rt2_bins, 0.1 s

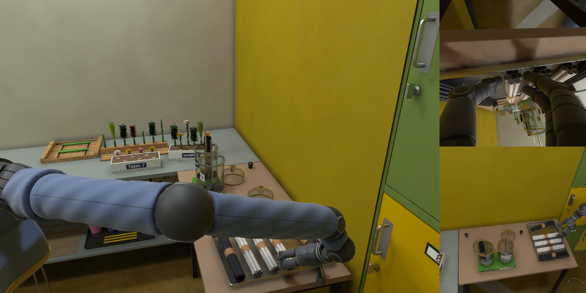R 460 -952 794, 42 55 -72, -60 76 23, 38, tips 0 -31 177, 15 29 178, -15 30 178. Base. Camera -431 -1077 1603, 84 36 -39, 39 -92 -2

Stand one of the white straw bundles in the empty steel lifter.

0 128 128 128 128 128 128 192 128 128 128 128 128 128 128 128 128 128 128 128
